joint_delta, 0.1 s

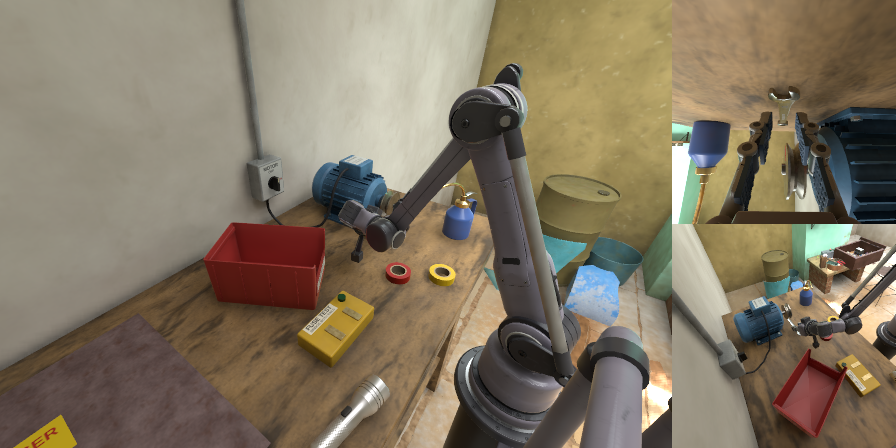R joints 13 29 150 -48 77 -101, 395 -266 30, 5 -76 -65, 100 7 0, 28. Camera 54 409 528, 51 -68 -53, -80 -60 0

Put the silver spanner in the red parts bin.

R506517514502496495500
